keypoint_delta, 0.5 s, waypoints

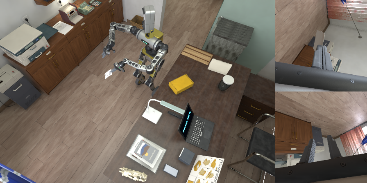R -433 1593 1463, -61 77 -20, 30 0 -95, 30. L -295 1543 1178, -81 49 -32, -49 -87 -9, 0. Base. Camera 2540, 0 86 51, 100 0 0

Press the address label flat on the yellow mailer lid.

R500500499499501501499501501 L499500499499497501503505501 B496500514
